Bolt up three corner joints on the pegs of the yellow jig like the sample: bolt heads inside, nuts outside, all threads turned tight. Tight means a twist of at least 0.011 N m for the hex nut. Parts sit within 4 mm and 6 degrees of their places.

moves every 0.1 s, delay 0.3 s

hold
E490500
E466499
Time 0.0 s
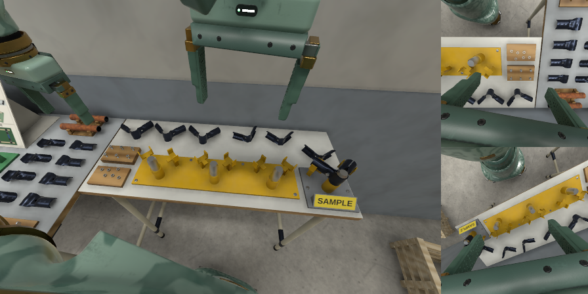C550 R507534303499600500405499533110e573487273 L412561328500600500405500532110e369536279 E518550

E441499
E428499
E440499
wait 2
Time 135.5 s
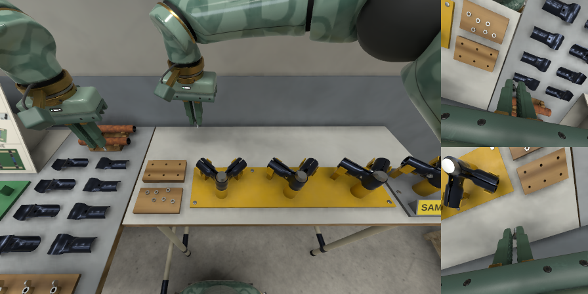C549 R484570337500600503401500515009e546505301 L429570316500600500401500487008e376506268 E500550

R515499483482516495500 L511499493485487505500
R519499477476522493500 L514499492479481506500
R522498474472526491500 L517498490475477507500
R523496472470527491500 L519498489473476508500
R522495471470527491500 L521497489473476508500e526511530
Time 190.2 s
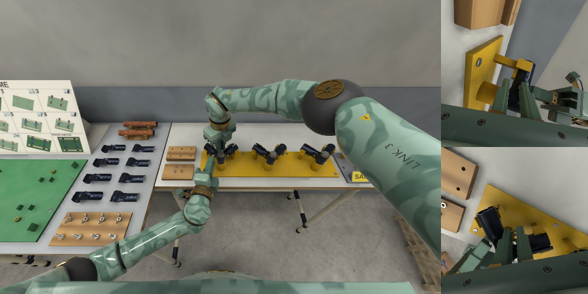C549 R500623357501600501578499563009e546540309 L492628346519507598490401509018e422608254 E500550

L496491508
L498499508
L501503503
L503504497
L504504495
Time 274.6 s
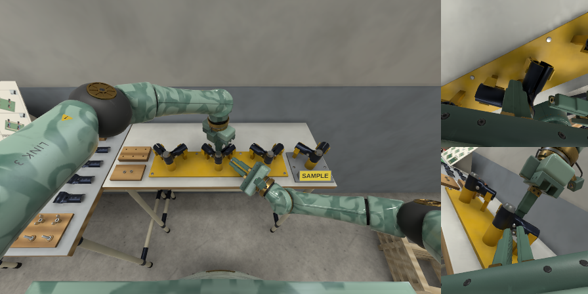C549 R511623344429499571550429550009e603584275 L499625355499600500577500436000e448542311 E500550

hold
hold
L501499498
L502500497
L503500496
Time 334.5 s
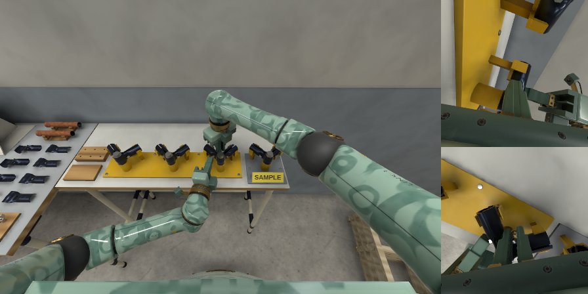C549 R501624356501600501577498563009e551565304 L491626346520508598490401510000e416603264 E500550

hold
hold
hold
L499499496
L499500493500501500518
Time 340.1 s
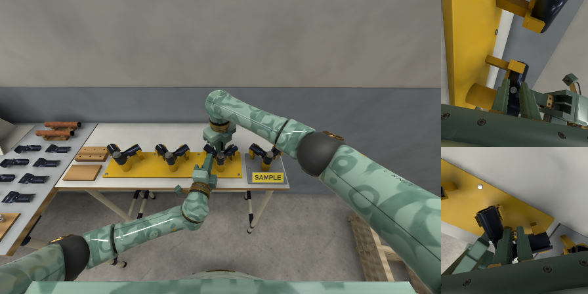C549 R501624355501600501577499563009e552565304 L491624347519508598490401510018e416603263 E500550

hold
hold
L500499499501500500500
L500499499504500503500
L500498499507500507500
L500498499508500509500
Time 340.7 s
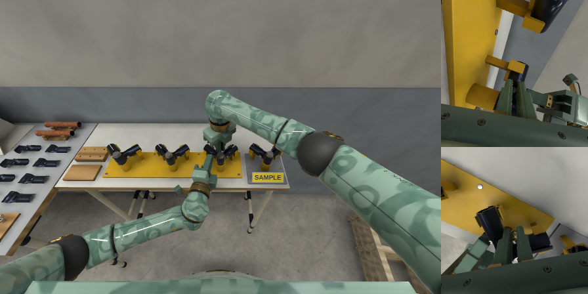C549 R501624355501600501577499563009e551565304 L491624347519508598490401510009e416603263 E500550

L500498499509500509500
L500499499509500509500
L500499499508500508500
L499499499505500505500
hold
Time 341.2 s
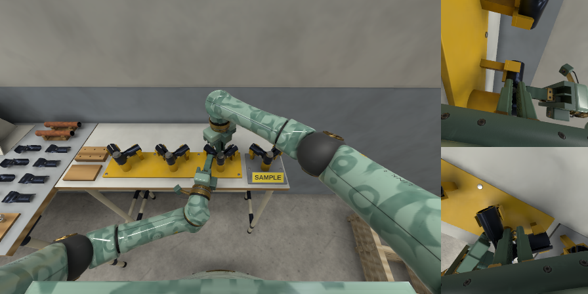C549 R501624355501600501577499563009e552565304 L491624347519497598504400496009e418603264 E500550

hold
L500499499500500500510
L500499499500500500509
hold
hold
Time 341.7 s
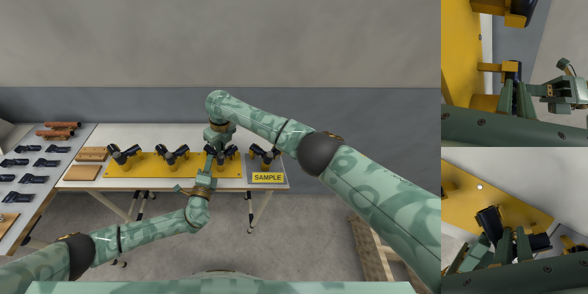C549 R501624355501600501577499563009e552565304 L491624347519492598510401490011e418603264 E500550

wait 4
R496498498 L498499495
R498495501 L497498490
R499485503 L496491484
R501474504 L496482482500501500500e484497494
R503467504503501501500 L495472484498504504500e475490500
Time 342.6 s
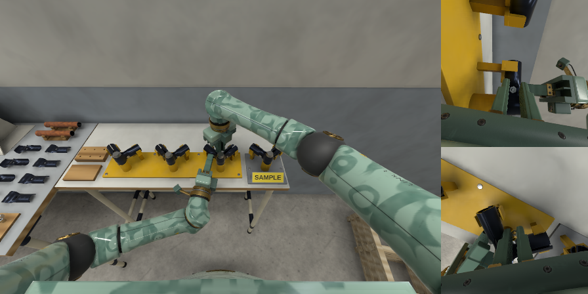C549 R501624355501600501577499563009e551565304 L491623346519492598510401490018e418603264 E500550

R503465503507501504500 L494467490496508510482e466481507
R503473501515501509500 L492471500492516520500e453464521
R503484500523501515500 L489479508489524528500e446445533
R503490498527502520500 L486483511487528532500e448428538
R503490496527502523500 L485485510486527532500e459425533
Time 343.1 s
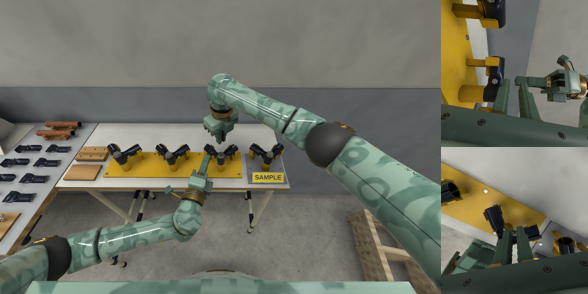C549 R501610358497600506578499563009e557560306 L488613339525497597516402493001e407599263 E500550

R504491495526501521500 L484486509487525529500e472432524
R504492494525499517500 L486487507489523526500e484439520
R504492494525497513500 L487488507490521524500e494434524
R507494494525497505500 L490491508489521524500e507427530
R508495495525498498500 L493493509489520525500
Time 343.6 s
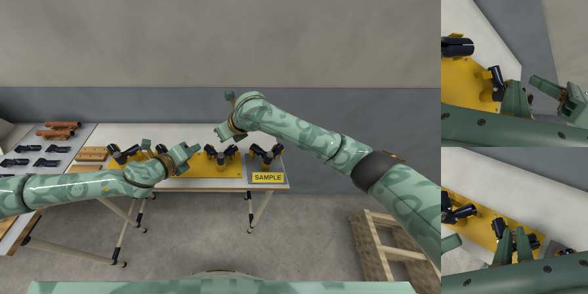C549 R503604357468581550581496559009e584573296 L481604343555541573564424494000e384565279 E500550

R508495494526498493500 L497496511489520526500
R509495493527499489500 L506503514489521528500e549451535
R511496492528500486500 L516508515489523529500e558479535
R512497492530502484500 L524514514487526531500
R513496490534502482500 L527514514486527533500
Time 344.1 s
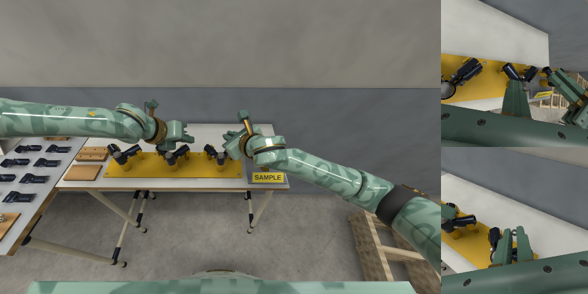C549 R507600354460549578578473557009e594584282 L477601347550577540586456476000e390530294 E500550

R513497488534502482500 L524511511488523528500
R511498486532500484500 L517506508491517520500
R508500485526494490500 L508503504495509511500
R506503484518487495500
R506508483505480501500
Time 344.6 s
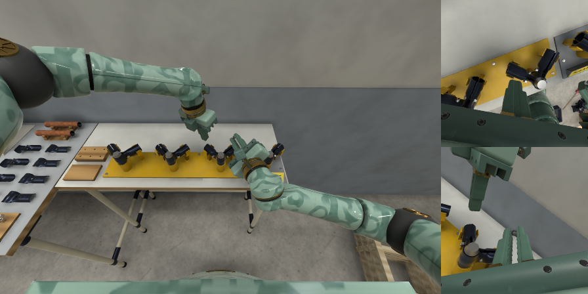C549 R513598349471508595562426525009e597591272 L488607355510599504581495441000e428526310 E500550

R506511483493476505500 L500500500
R505510486488479506500
R503508490488484505500
R501505495492491503500
hold
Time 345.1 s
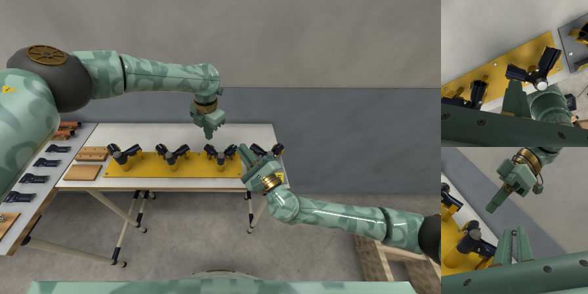C549 R517601340447489584553418523009e609584268 L490608356500600499576500435000e438529311 E500550

R500499500499499500500
hold
hold
hold
hold
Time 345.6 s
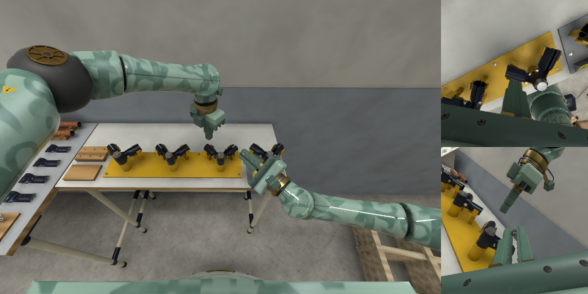C549 R518603337435496576552425540009e614578267 L490608356500600500576500435000e438529311 E500550

R500500499
L500500500
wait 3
R497512503499499501500 L508506499
R495527506497497501500e489506507 L516513499
R493539509495495501500e484509511 L523520499
R492543511495495501500e480511512 L524525499501500501500
R493534508496497501500 L516528498
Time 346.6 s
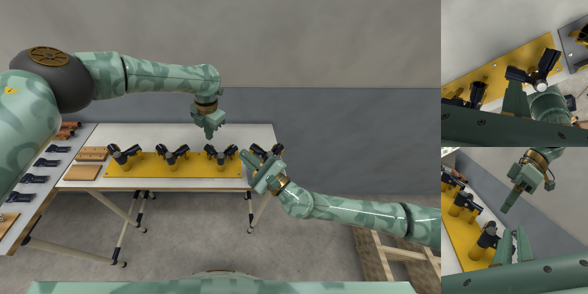C549 R518605338435496576552425541009e614579268 L491609356500600500576499435000e439530312 E500550

R495519504 L507525498
R498508501 L502517497
L501510496
L502504497
R500499499 L502501498
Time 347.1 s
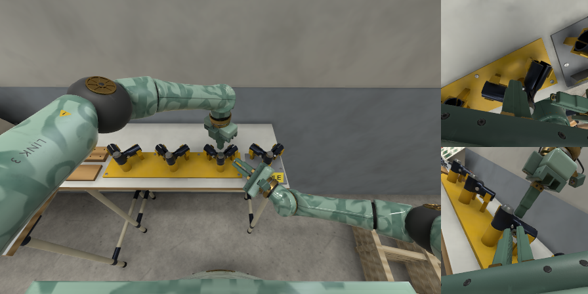C549 R514623342430499571551429549009e605584272 L500622355499600500576500435000e450540310 E500550

L501499498
hold
hold
hold
hold
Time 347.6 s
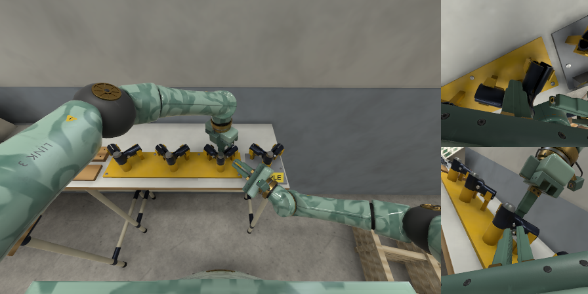C549 R514624342430500572551429549009e605584272 L501625354499600500576501435000e450542310 E500550

L502500497
hold
L503500496
hold
hold
hold
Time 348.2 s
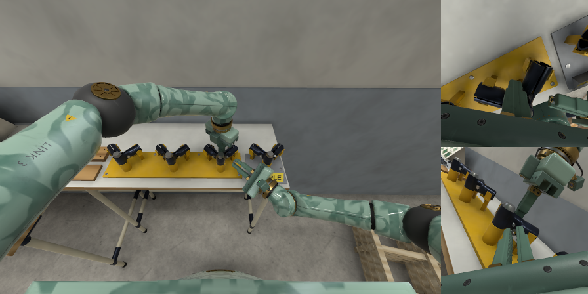C549 R514624342430500572551429549009e605584272 L501625354499600501576501435000e450542310 E500550

R499499500504500495500 L503500495
R497499502509500489500
R495499504513501483500
R493499504516501479500
R493499504515501481500
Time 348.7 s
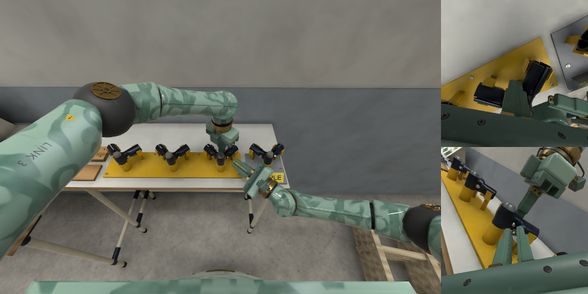C549 R514624343430500572548427548009e605584272 L502625354499600501576501435000e451541310 E500550

R494499503511501485500
R497499502506500492500 L503500495
R498499501
R499499500501500500500
hold
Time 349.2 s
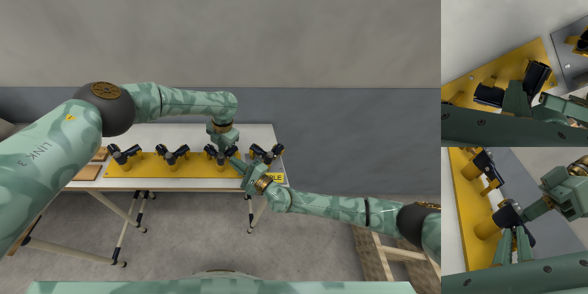C550 R511624345432505574522406527009e603585274 L502625354499600501576501435000e451541310 E500550

hold
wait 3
R501499498
hold
R500499498
hold
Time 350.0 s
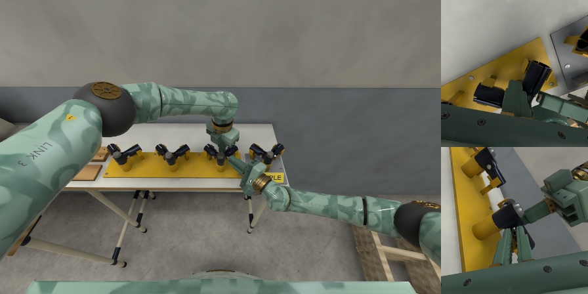C550 R510624346432505574520405525009e602585274 L502625354499600501576502435000e451541310 E500550

hold
R499499500
R498500501
hold
R499499501
R499499501
hold
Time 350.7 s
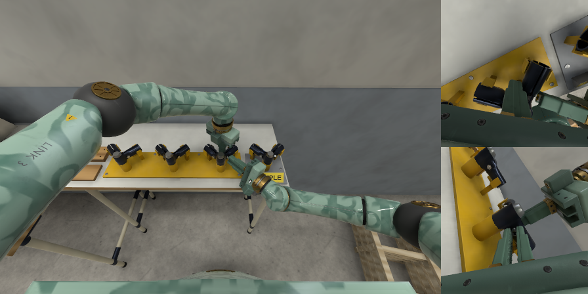C550 R510624346432505573520405525009e602585274 L502625354499600501576502435000e451541310 E500550

R500500500
hold
hold
hold
R499499498498500502500 L503500495
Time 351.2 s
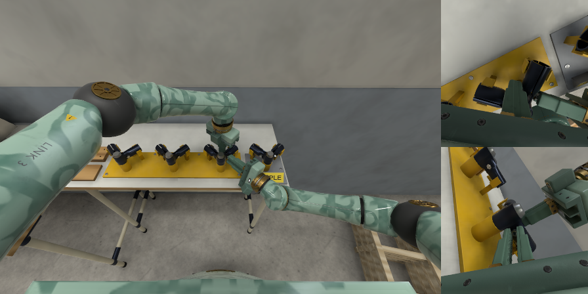C549 R509624347432505574520405525009e601585275 L502625353499600501576501435000e451541310 E500550

R499499498486501514500
R499499499474501527500
R499499499468502534500
R499499499467503535500
R498500499466503536500
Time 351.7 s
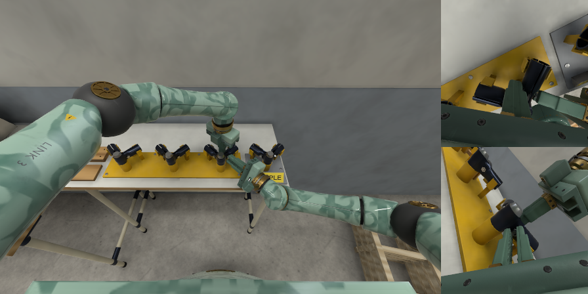C549 R509624347433506574533413537009e601586274 L502625353499600501576502435000e451541310 E500550

R498500499466502536500
R498499498466502536500
R498499498469502532500
R498499498480501521500
hold
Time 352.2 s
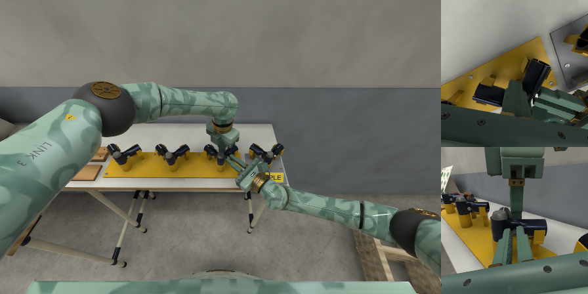C549 R509624347433505574572484567009e600588272 L502625353499600501576502435000e450541310 E500550

hold
hold
R500499497
hold
R500500496
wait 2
L504500495
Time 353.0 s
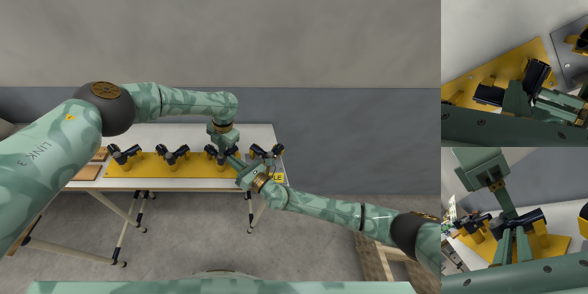C550 R509624347433505574573518566009e601589270 L502625353499600501576502435000e451541310 E500550

R500499498500500500500
hold
hold
hold
R500499499
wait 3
R500499499500500500510
R500499499500500500509
R501499499
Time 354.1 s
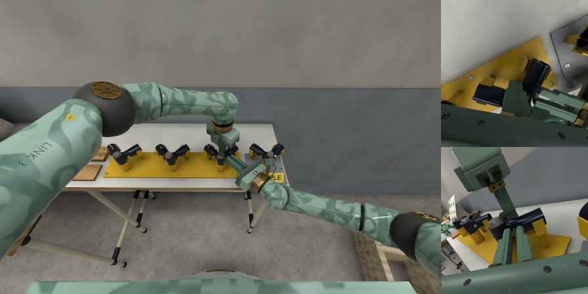C549 R509624347433505574573518565009e601589270 L502625353499600501576502435000e451541310 E500550

hold
R501499498
R502499496
R503497494500503501500
R505494493500511501500
R505493494499519503500
